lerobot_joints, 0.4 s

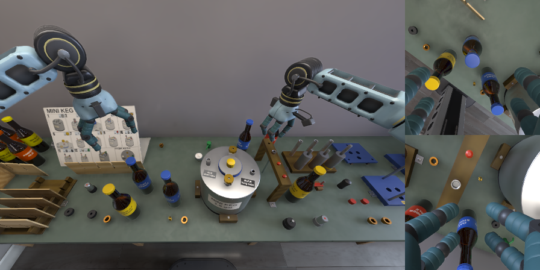R joints 101 51 -94 90 -83 94 102, 516 -264 995, 0 1 -100, -45 89 1, 27, tips 18 -21 131, 19 22 131, -19 21 131, -19 -22 131. L joints 101 61 -78 108 -78 109 1, 433 259 1072, 0 0 -100, 66 -75 0, 86, tips 19 51 131, 19 -51 131, -19 -51 131, -19 51 131. Torso joints 666. Base. Head 0 45. Camera 135 0 1369, 70 0 -71, 0 -100 0
{"right_j1.pos": 101.1, "right_j2.pos": 51.4, "right_j3.pos": -94.2, "right_j4.pos": 90.2, "right_j5.pos": -82.8, "right_j6.pos": 94.3, "right_j7.pos": 102.2, "right_grip.pos": 24, "right_thumb_x.pos": 18.2, "right_thumb_y.pos": -21.2, "right_thumb_z.pos": 130.9, "right_index_x.pos": 18.6, "right_index_y.pos": 21.6, "right_index_z.pos": 130.7, "right_middle_x.pos": -18.6, "right_middle_y.pos": 21.4, "right_middle_z.pos": 131.1, "right_ring_x.pos": -18.6, "right_ring_y.pos": -21.8, "right_ring_z.pos": 131.4, "left_j1.pos": 100.8, "left_j2.pos": 60.5, "left_j3.pos": -77.7, "left_j4.pos": 107.9, "left_j5.pos": -77.7, "left_j6.pos": 108.5, "left_j7.pos": 1.4, "left_grip.pos": 77, "left_thumb_x.pos": 19.0, "left_thumb_y.pos": 50.6, "left_thumb_z.pos": 131.4, "left_index_x.pos": 18.6, "left_index_y.pos": -51.2, "left_index_z.pos": 131.1, "left_middle_x.pos": -18.6, "left_middle_y.pos": -51.4, "left_middle_z.pos": 131.1, "left_ring_x.pos": -18.6, "left_ring_y.pos": 51.4, "left_ring_z.pos": 131.2, "t1.pos": 666.1, "forward.pos": 0.0, "left.pos": 0.0, "turn_left.pos": 0.0, "pan.pos": -0.1, "tilt.pos": 45.0}

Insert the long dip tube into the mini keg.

{"right_j1.pos": 94.5, "right_j2.pos": 54.0, "right_j3.pos": -96.8, "right_j4.pos": 88.8, "right_j5.pos": -87.5, "right_j6.pos": 86.8, "right_j7.pos": 98.9, "right_grip.pos": 24, "right_thumb_x.pos": 18.2, "right_thumb_y.pos": -21.1, "right_thumb_z.pos": 130.9, "right_index_x.pos": 18.6, "right_index_y.pos": 21.7, "right_index_z.pos": 130.7, "right_middle_x.pos": -18.6, "right_middle_y.pos": 22.2, "right_middle_z.pos": 131.0, "right_ring_x.pos": -18.6, "right_ring_y.pos": -21.7, "right_ring_z.pos": 131.2, "left_j1.pos": 100.8, "left_j2.pos": 60.6, "left_j3.pos": -77.7, "left_j4.pos": 108.0, "left_j5.pos": -77.7, "left_j6.pos": 108.6, "left_j7.pos": 1.4, "left_grip.pos": 77, "left_thumb_x.pos": 19.0, "left_thumb_y.pos": 51.3, "left_thumb_z.pos": 131.0, "left_index_x.pos": 18.6, "left_index_y.pos": -50.9, "left_index_z.pos": 131.1, "left_middle_x.pos": -18.6, "left_middle_y.pos": -50.7, "left_middle_z.pos": 131.8, "left_ring_x.pos": -18.6, "left_ring_y.pos": 50.7, "left_ring_z.pos": 131.1, "t1.pos": 666.2, "forward.pos": 0.0, "left.pos": 0.1, "turn_left.pos": 0.0, "pan.pos": -0.1, "tilt.pos": 45.0}
